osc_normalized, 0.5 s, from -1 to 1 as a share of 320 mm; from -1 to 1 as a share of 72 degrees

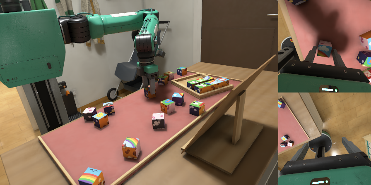R 515 -199 330, 0 0 -100, 0 -100 0, 110. L 383 445 46, -1 1 -100, 100 -1 -1, 52. Base. Camera 1077 72 385, -83 38 -41, 46 88 -11

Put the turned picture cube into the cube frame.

[0.000, 0.000, 0.000, 0.000, 0.000, 0.000, -1.00, -0.004, 0.009, 0.000, 0.000, 0.000, -0.007, 0.37, 0.000, 0.000, 0.000]
